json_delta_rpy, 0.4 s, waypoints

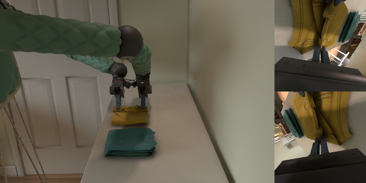R 679 215 797, -14 -69 -71, 14 69 -71, 6. L 558 240 799, -13 -69 -71, -14 -69 71, 6. Base. Camera 493 -974 1314, 13 93 -34, 99 -15 -5

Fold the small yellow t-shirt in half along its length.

{"right": {"position": {"x": 0.8, "y": 1.6, "z": 1.4}, "rotation": {"roll": 0.1, "pitch": -0.2, "yaw": 0.0}, "grip": 0.33}, "left": {"position": {"x": -0.1, "y": 1.9, "z": 0.5}, "rotation": {"roll": -0.1, "pitch": 0.0, "yaw": 0.0}, "grip": 0.17}}
